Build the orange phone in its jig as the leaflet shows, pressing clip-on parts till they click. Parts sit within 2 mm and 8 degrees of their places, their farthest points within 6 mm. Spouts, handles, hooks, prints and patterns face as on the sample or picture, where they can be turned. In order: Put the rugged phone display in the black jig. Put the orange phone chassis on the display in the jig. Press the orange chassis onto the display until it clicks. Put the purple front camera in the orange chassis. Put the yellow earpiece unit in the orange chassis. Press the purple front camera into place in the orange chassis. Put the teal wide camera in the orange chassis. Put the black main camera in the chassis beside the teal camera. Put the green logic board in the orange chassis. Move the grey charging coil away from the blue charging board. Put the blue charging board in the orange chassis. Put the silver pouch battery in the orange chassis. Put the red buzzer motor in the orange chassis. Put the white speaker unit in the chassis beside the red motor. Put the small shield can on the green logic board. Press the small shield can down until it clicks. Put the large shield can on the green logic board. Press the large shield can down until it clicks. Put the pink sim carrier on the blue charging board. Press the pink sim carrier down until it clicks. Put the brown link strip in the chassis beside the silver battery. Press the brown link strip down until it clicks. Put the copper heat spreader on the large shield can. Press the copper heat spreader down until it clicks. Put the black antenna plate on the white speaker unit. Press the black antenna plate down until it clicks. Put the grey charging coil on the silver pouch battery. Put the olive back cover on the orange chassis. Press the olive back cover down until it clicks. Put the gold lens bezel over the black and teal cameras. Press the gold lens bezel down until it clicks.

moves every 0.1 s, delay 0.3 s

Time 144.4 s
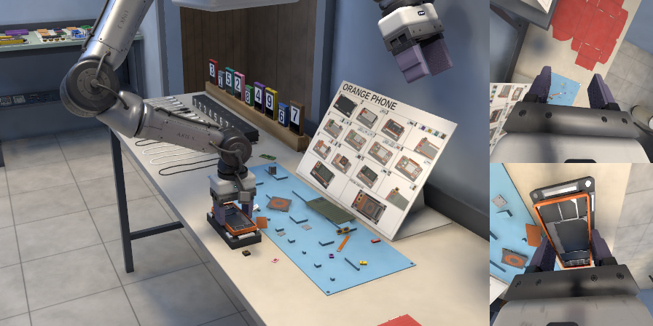C524 R494655517500600500409500458059e425569498 L578553459536583457423501437063e599522551

R500500500500500501504
hold
hold
hold
hold
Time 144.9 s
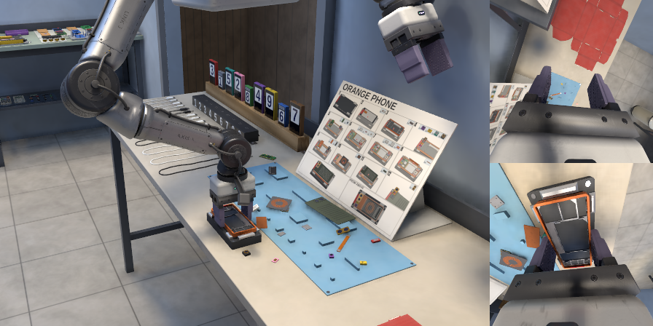C524 R494655517500600500409499458059e425570498 L578553459536583457423501437063e599522551

hold
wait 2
R500498500e501497496
R500495500
R500495500
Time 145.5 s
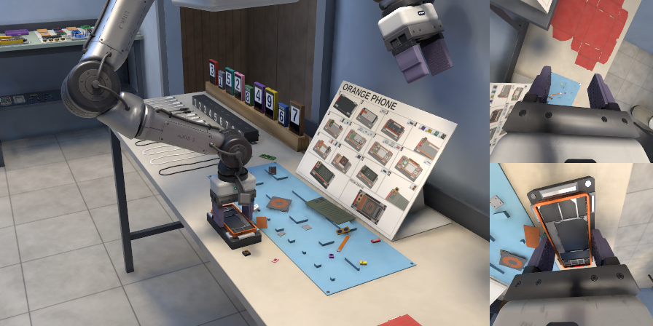C524 R494655517500600500409499458063e425570498 L578553459536583457423501437063e599522551

R500496501500499499500
hold
R500499500
hold
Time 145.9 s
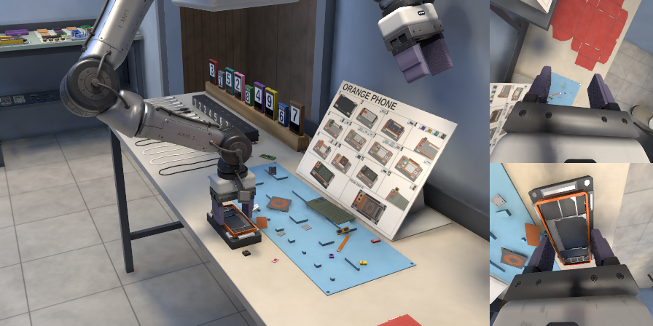C524 R494653517500600500410500457063e425569497 L578553459536583457423501437063e599522551

R501500500500500500485
hold
hold
hold
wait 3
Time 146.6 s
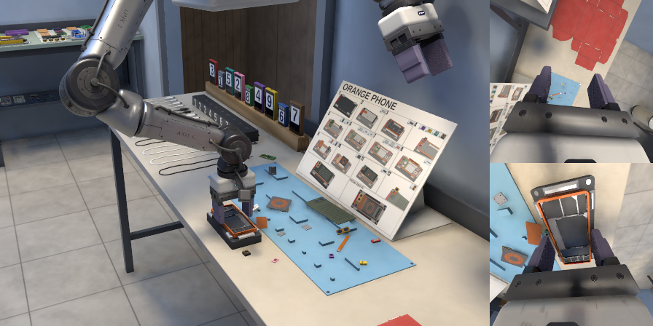C524 R494653517500600500410500457056e425568497 L578553459536583457423501437063e599522551

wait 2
R500501500
R500504500
R500506500
R499507500
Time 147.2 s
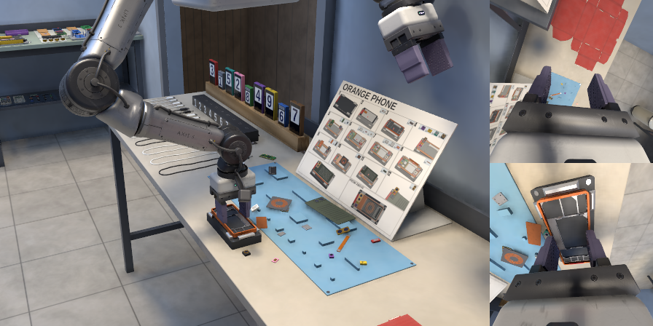C524 R494653517500600500410500457048e425569497 L578553459536583457423501437063e599522551

R499509500
R499510500
hold
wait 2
R499511500
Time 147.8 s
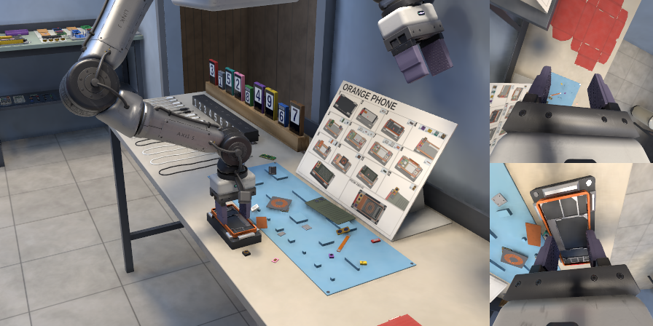C524 R495654517501600500410501457048e425569497 L577554459536583457423501437063e599522551

R499513500
R500514500
R499515500
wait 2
R499511500
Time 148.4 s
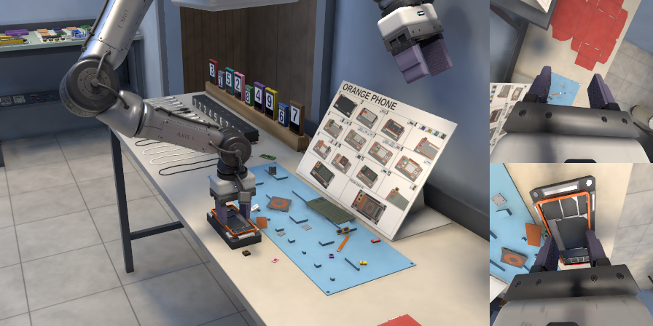C524 R494654517501600500410501457048e425569497 L577553459536583457423501437063e599522551

R499507500
R499504500
R499501500
hold
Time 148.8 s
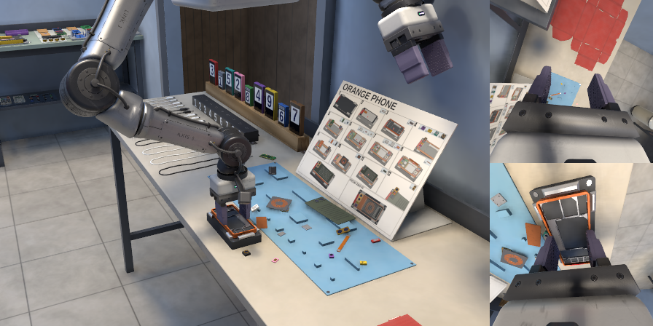C524 R494654517501600500410501457048e425569497 L578554459536583457423501437063e599522551

hold
hold
R500500500
R500498500
R504493498500501500500
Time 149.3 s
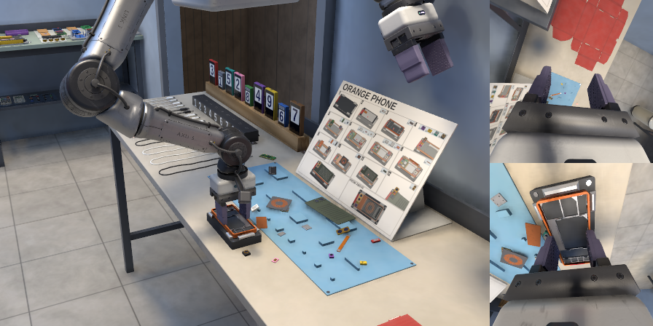C524 R494654517500600500410500457048e425569497 L578553459536583457423501437063e599522551

R510490493500503500472
R526489484500507500500
R540490476500511500500
R551493470500514500500e538509493
R555497467500515500500e545510494
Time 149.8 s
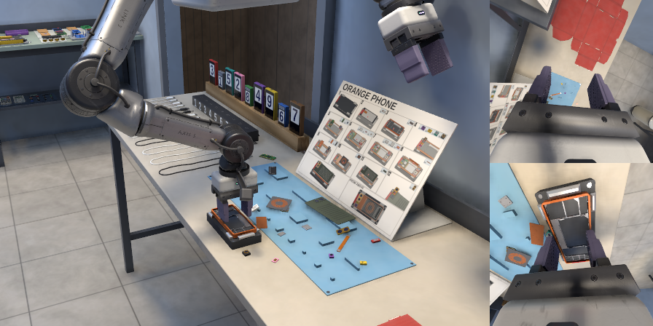C524 R499650513500600500408500461048e428569496 L577553459536583457423501437063e599522551

R557502465500516500500e549511498
R557506466500516500500e551510502
R554510468500515500500e553508505
R551512469500514500500e554505507
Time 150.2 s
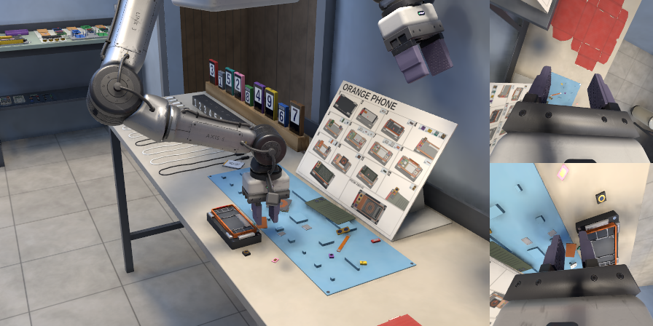C524 R519649501500600500402500479020e446573494 L578553459536583457423501437063e599522551

R542512475500511500500e547502507
R531510481499508499500
R518506488499505499500
R508503494499503500500
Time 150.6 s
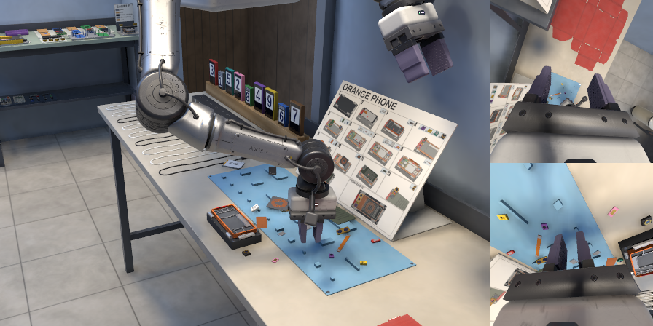C524 R543653486500600501400500503020e468576495 L578553459536583457423501437063e599522551

hold
hold
hold
R500503501500498500500
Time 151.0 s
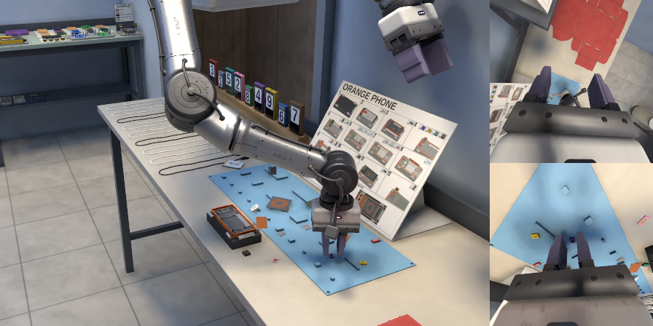C524 R548655482500600500400500508020e474576496 L578553459536583457423501437063e599522551

R501506501500496500500
R501508502500493500500
R501509503500492500500
R501509502500495500500
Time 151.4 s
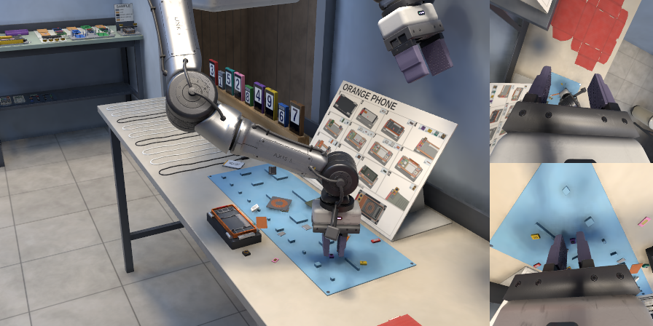C524 R548656483500600500400500505020e475576497 L578553459536583457423501437063e599522551

R500508501500498500500
R500505500500499500500
R500503500
hold
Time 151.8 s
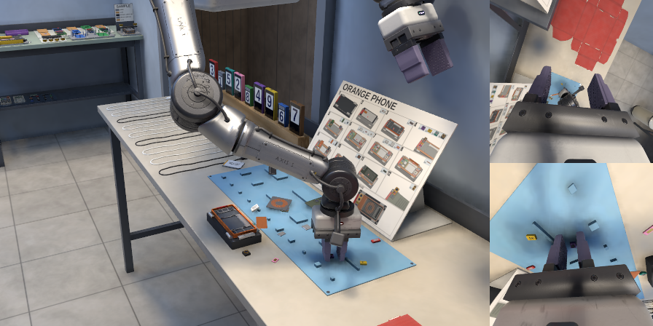C524 R548660483500600500400500498020e477576498 L578553459536583457423501437063e599522551

R500501500
R500501500500500500489
hold
hold
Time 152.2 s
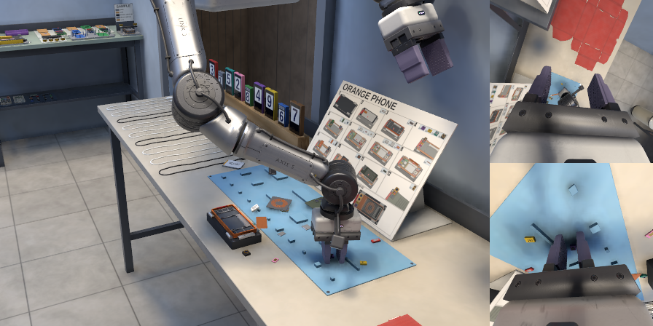C524 R548661483500600500400500497020e477577499 L578553459536583457423501437063e599522551

hold
hold
hold
R500500500500500500497
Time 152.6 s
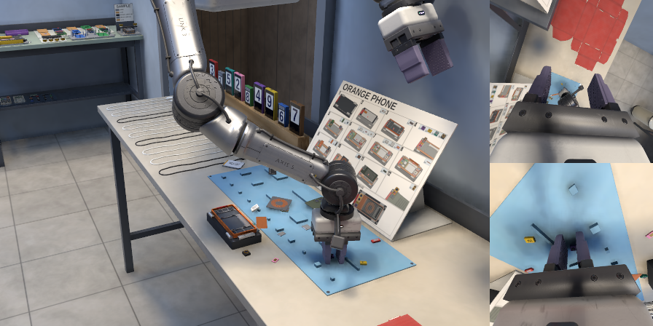C524 R548661483500600500400500497010e478577499 L578553459536583457423501437063e599522551

hold
hold
R500498500
R499495501
R495489502500499500500
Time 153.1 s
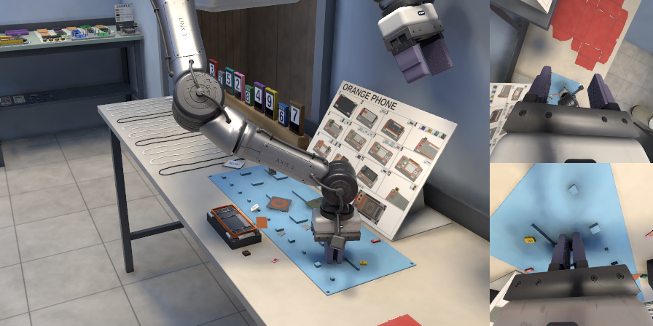C524 R548661483500600500400500497009e478577499 L578553459536583457423501437063e599522551

R489484506500498500500
R475481514500496500500
R462482524500493500500e453497489
R450485530500491500500e447495491
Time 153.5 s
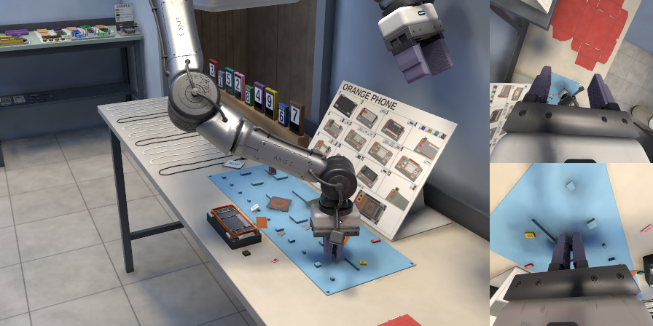C524 R546657485500600500400500496009e473576497 L578553459536583457423501437063e599522551

R446487532501490500500e445493494
R444491533501490501500e447492498
R444496534500490501500e451492501
R444500535500490500500e453490503
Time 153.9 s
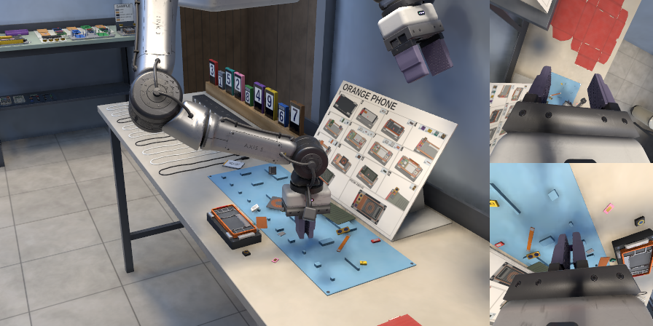C524 R525649498501600500402500482009e451574494 L578553459536583457423501437063e599522551

R444501534501490500500
R446501532501490500500
R451501530500491500500
R460502525500492500500
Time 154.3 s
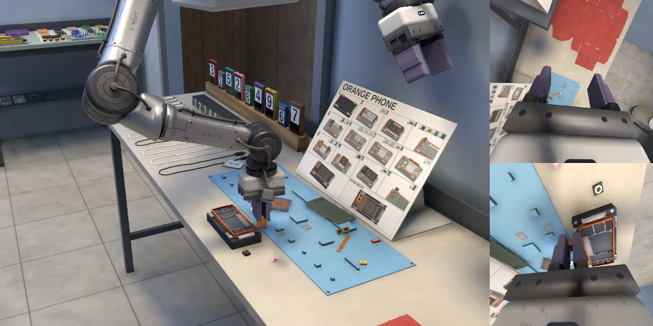C524 R502648513500600500405500468009e431570495 L578553459536583457423501437063e599522551

R470503519500494501500
R482506511
R491508505500499500500
R497508501500499500500
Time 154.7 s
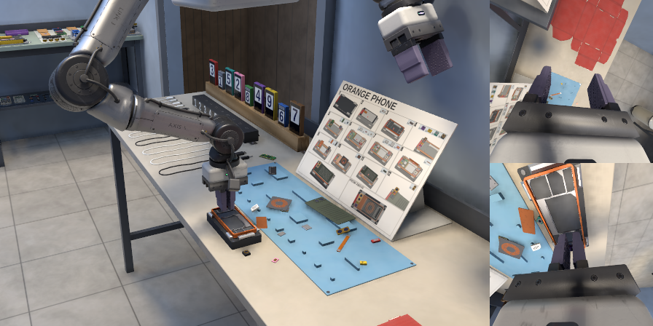C524 R487649523500600500409500458009e418566498 L578553459536583457423501437063e599522551

R500506500
hold
R500501500
hold
